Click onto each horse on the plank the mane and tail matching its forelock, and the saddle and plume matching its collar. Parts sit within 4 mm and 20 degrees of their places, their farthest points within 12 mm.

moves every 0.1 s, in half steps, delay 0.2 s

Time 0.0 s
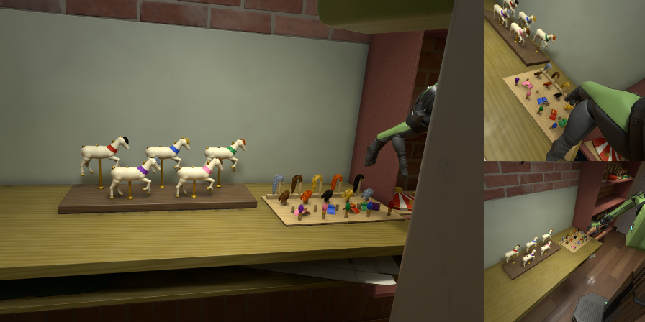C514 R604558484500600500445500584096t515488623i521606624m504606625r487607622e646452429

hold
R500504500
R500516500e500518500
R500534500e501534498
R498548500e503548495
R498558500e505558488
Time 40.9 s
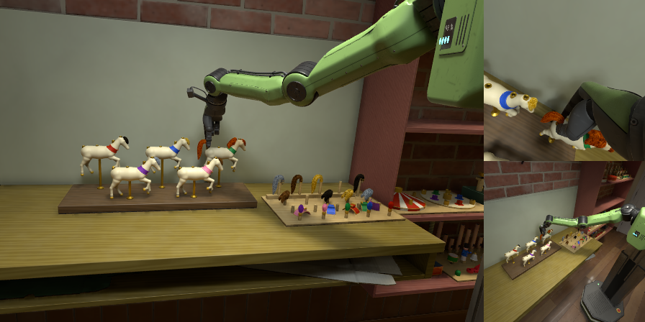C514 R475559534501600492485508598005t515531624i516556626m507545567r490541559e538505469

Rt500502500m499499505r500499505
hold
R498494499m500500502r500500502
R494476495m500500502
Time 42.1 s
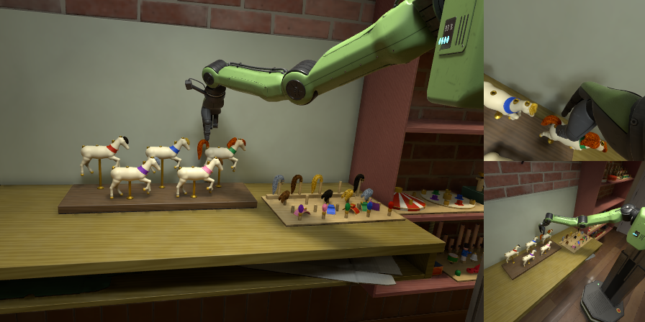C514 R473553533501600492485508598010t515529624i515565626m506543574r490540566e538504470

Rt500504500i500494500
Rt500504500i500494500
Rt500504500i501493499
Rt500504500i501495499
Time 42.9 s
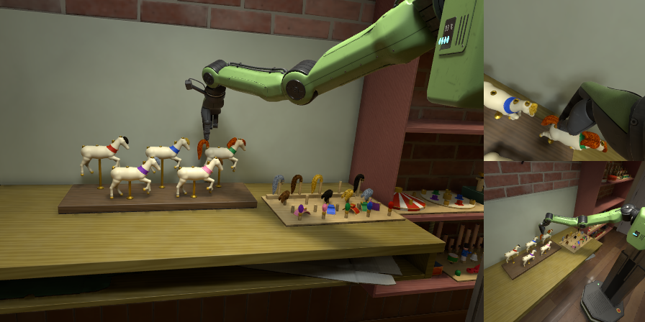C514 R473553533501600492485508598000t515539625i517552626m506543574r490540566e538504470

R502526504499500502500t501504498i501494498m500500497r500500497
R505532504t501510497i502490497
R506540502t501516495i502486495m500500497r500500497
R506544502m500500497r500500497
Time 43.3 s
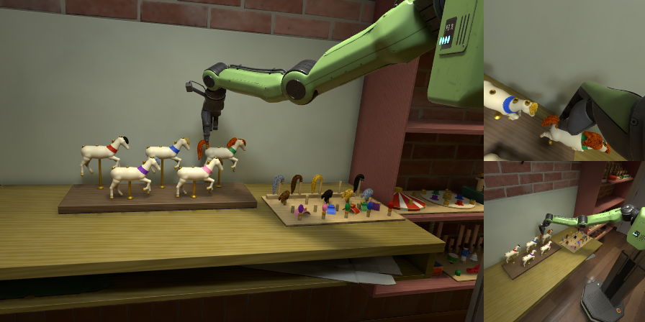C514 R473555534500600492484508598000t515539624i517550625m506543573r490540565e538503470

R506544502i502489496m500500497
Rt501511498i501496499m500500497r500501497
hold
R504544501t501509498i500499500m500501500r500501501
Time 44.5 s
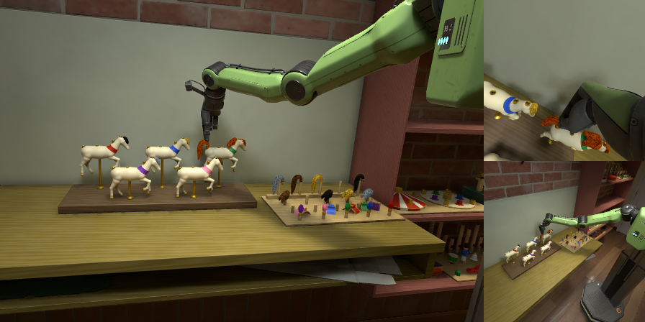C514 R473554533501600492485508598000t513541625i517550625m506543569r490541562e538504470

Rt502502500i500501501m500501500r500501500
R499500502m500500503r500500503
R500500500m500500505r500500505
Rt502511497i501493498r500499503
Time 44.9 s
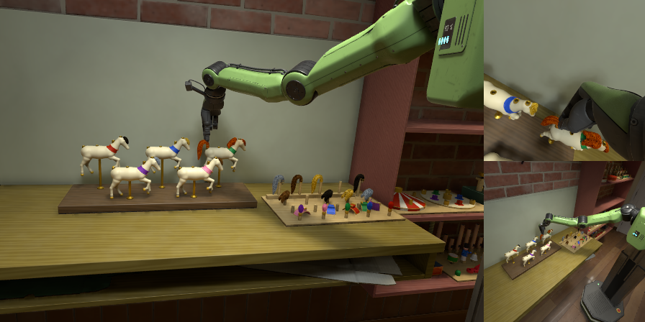C514 R473554533501600492485508598000t513540625i517549625m506544566r490541559e538504470

Rt502510497m500500499r500500499
Rt501505498i500498499m500500499r500500498
Rt501504499m500500501r501500500
R500496500t501502499i500501500r500500502
R500480500t501497500i499508502m500500502
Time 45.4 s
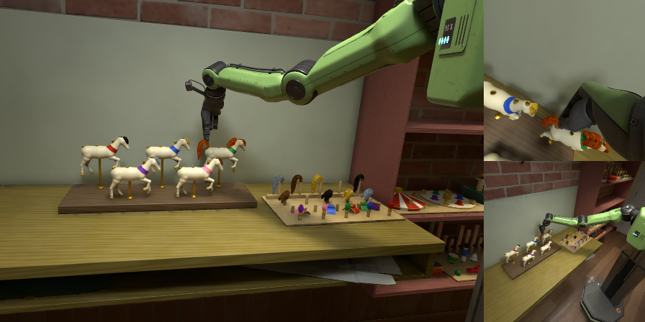C514 R473554533501600492485508598000t514540625i517550625m506544569r490541562e538504470

R500464500t501486500i498519503m500500502r500500503
R500458500500502500500t501481500i498525501m500500503
R501462498t501481499i499522500
R501476498500500500500i499516498
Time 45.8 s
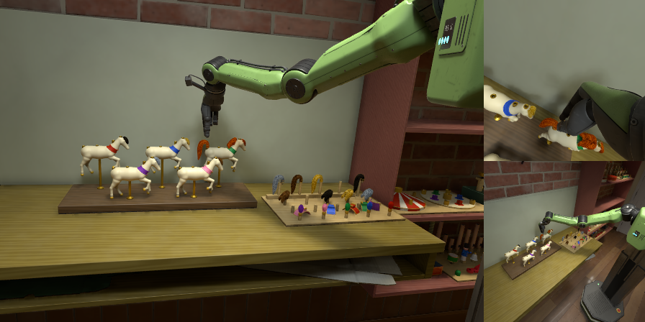C514 R473550534501600492485508599000t514536625i516555627m506544572r490541564e538503470

Rt500495499i500506498
Ri500500499
hold
R500500500500500500500
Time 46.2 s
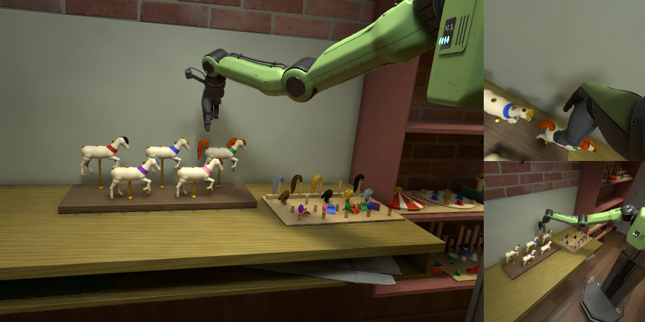C514 R473545533501600492485508599029t515517624i515578626m506544574r490541566e538502471

hold
hold
R500498497
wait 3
B497500497
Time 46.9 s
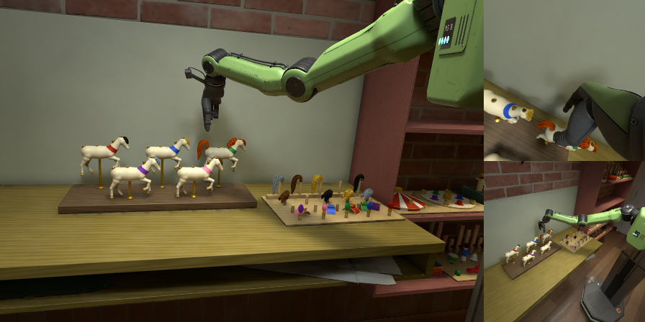C514 R473545533501600492485508599028t515517624i515576626m506544574r490541566e538502471

B487500487
B472501473
R510496503 B457502459
B447502449
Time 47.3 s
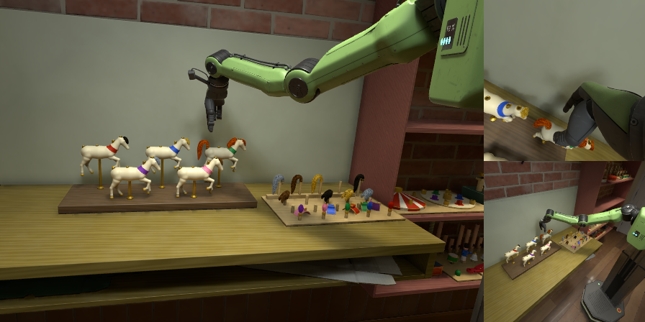C514 R479546535502600492488508599028t515517624i515576626m506544574r490541566e541502471

B440503444
R501496498 B438503441
B440503443
B447503449
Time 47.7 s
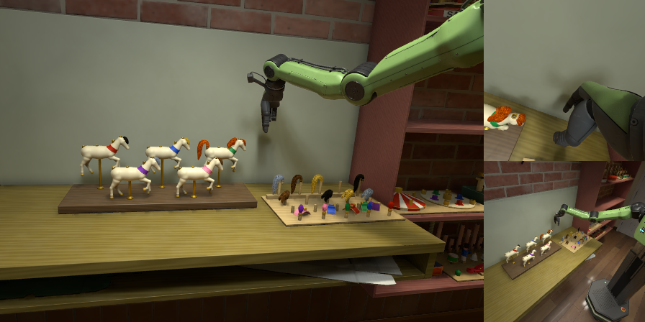C514 R530545548500600492503508600028t515517624i515576626m506544574r490541566e576502475

B456502458
R494502498 B468501471
B483501486
R488504498
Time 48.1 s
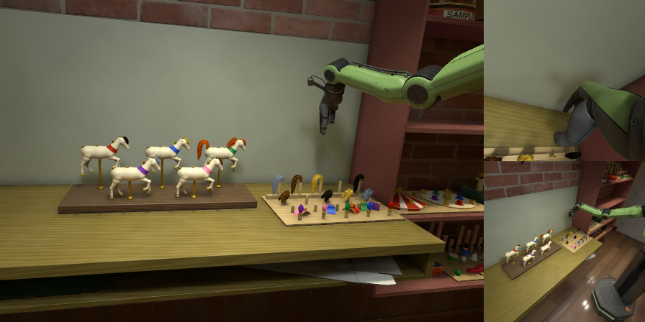C514 R577545552498600492517508598028t515517624i515576626m506544574r490541566e615502473

hold
hold
hold
hold
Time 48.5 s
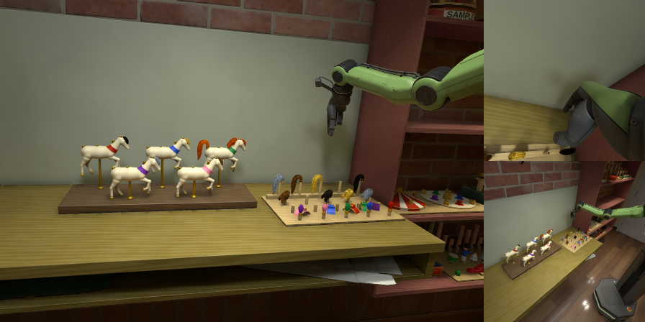C514 R580545552499600492518508598028t515517624i515576626m506544574r490541566e622502472

hold
hold
R499504497
R509516484499502496500
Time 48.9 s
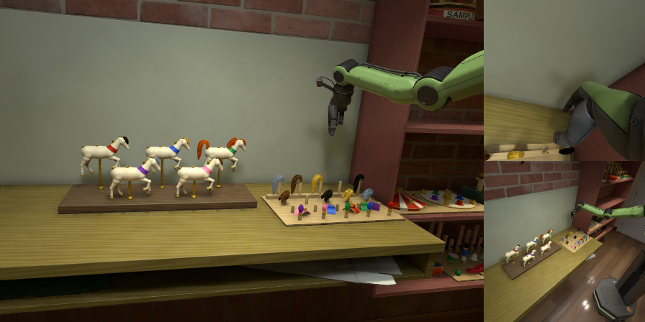C514 R581545552498600492518508598028t515517624i515576626m506544574r490541566e622502472

R521532467501502492500
R534552448504500487500
R540566435509498486500
R544574428512494489500
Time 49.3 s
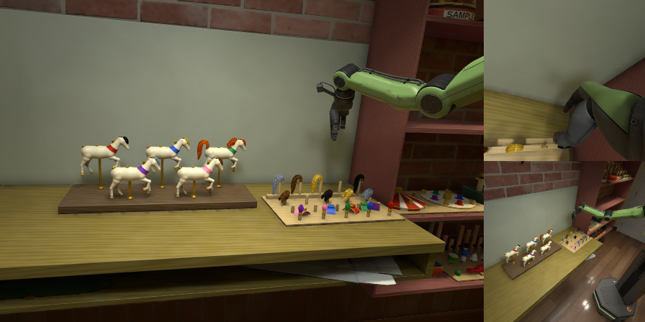C514 R584550547503600493519506598028t515517624i515576626m506544574r490541566e625506470

R547574427515488494500
R548574425515484499500
R548574425514484502500
R547574427508484507500
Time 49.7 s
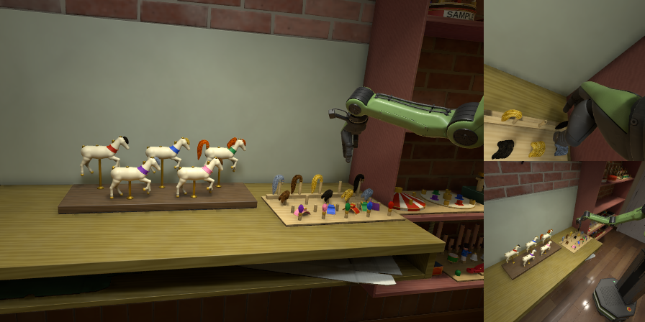C514 R594565533510599503513495599028t515517624i515576626m506544574r490541566e643522463

R543570432504486508500
R532556445500490506500
R523540463498496506500
R511522480499498504500
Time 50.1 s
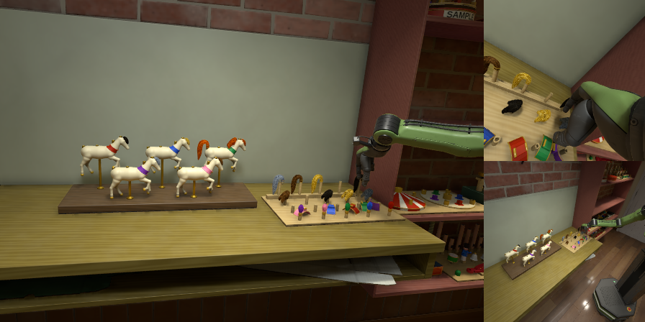C514 R604579519505599510503489599028t515517624i515576626m506544574r490541566e665529455

R503510490
hold
R499502497
hold
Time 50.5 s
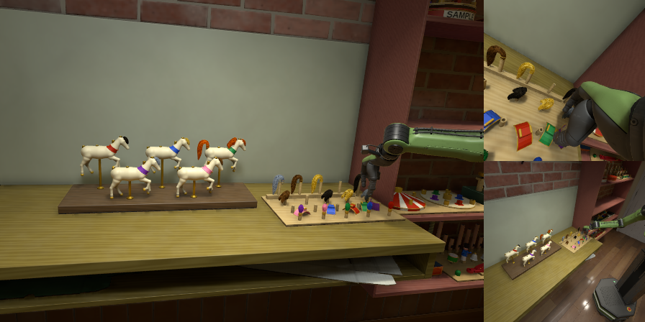C514 R606583515502599510502490599028t515517624i515576626m506544574r490541566e671529452

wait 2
R502520501497500501500t500505500i500494500
R504540501495498503500
R504550501495498503500t500505500i500494500
R501548503495498503500t500504500i500494500
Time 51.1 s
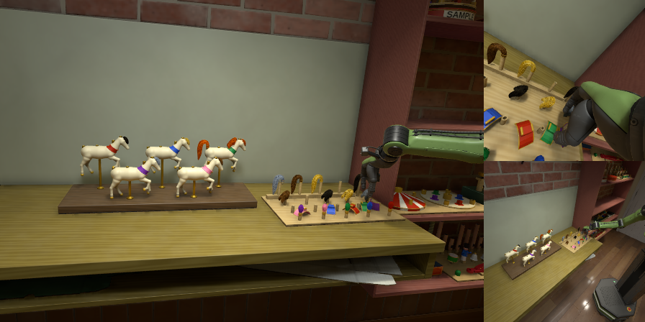C514 R606586515502600509502491600025t515519624i515573626m506544574r490541566e671530451

R500538500t500504500i500494500
R500522500497500501500t500504500i500494500
R500510500t500504500i500494500
Rt500504500i500493500
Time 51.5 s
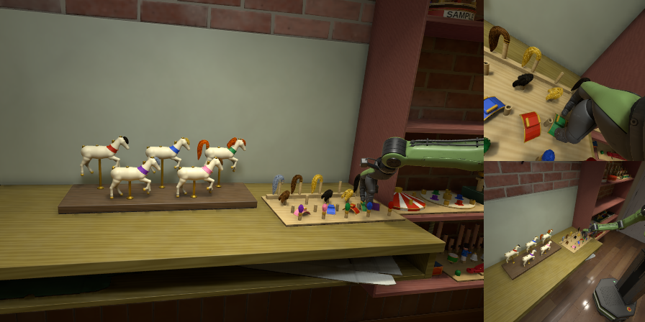C514 R606595515500600505501495600016t515524624i516566626m506544574r490541566e669532449

Rt500504500i500493500
Rt500505500i501493500
Rt500499500i501492499
Rt500499500i501491499
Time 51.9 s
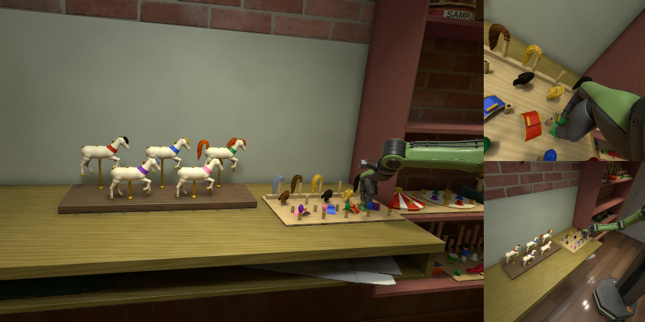C514 R606596515500600505501495600009t515528625i515560626m506544574r490541566e668533449

Rt500507498i501491497m500500499
Rt501514497i502489496m500500497r500500498
Rt501517496i502487494r500500497
R500498500m500500497
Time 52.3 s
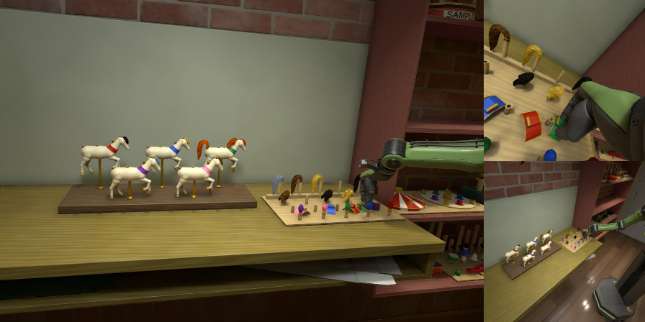C514 R606596515500600505501495600008t515527625i516554626m506544574r490541566e668533449

R498490499m500500497r500500497
R496478501503500499500i502487495m500500497r500500497
R496458501505500497500m500500497
R496438501508502496500m500500497r500500497
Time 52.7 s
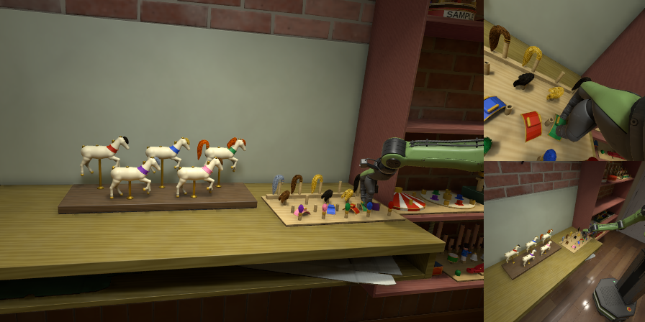C514 R606595515500600505501495600006t515528625i516555626m506544570r490541562e668533449

R489418507508504494500
R479406514509504492500m500500497r500501497
R469400524507506492500
R466400527504508493500m500500497
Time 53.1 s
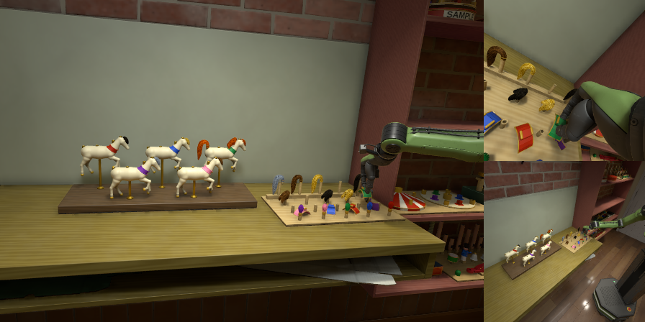C514 R604580516503599510502490599006t515529625i516555626m506544567r490541558e669530452

R465400529504508495500m500501498r499501499
R468404527503506497500
R476422522501506498500
R484444516
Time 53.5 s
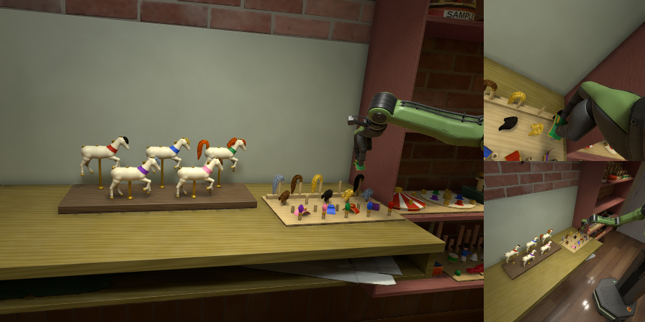C514 R597560522508599513507486599006t515529625i516555626m506545563r490542556e661526459

R493472508500502500500
hold
hold
hold
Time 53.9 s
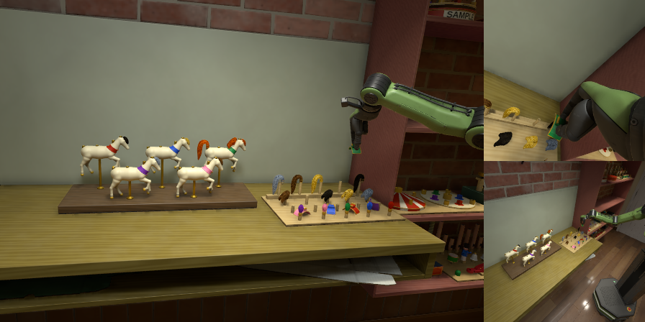C514 R595550525509599513509486599007t515529625i516555626m506545563r489542556e654523462

B501500501
B508500507
R498500499 B521500519
R494502500500500500500 B536501528
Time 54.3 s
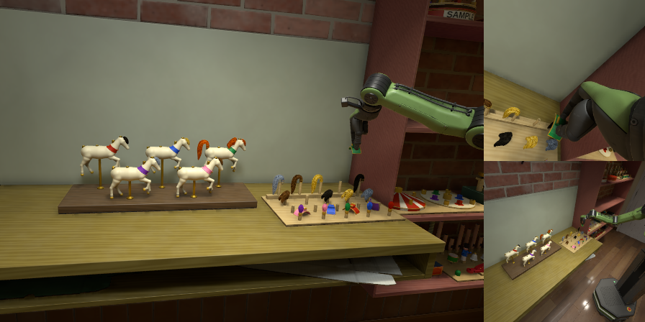C514 R594550525509599513509486599007t515529625i516555626m506545563r489542556e654523463

R487504501 B548501533
B556501540
B560501545
B559501547
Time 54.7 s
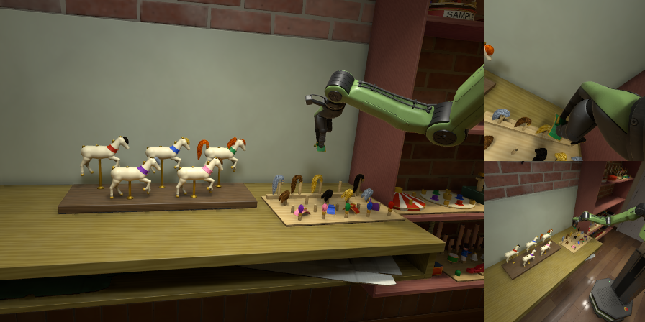C514 R559550523507599514497486599007t515529625i516555626m506545563r489542556e630523468

B553500543
B543500536
B531499526
B515499513
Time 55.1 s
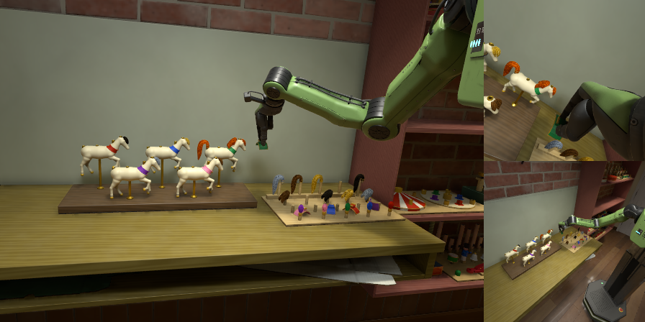C514 R514550518505599515484486598007t515529625i516555626m506545563r489542556e591523472

R510496500
R510496500
hold
hold
